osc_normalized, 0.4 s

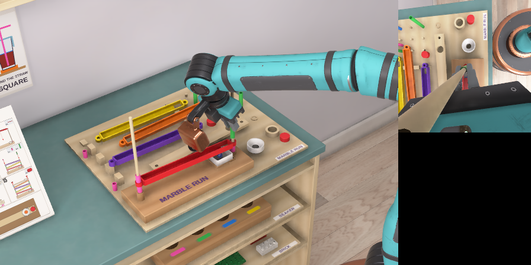R 526 135 137, 5 -41 -91, -99 -10 -1, 13. Camera -530 1051 1209, 63 -48 -62, -63 -77 -4

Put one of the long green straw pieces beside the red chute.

[0.000, -0.001, -0.027, 0.000, 0.000, 0.000, 0.85]
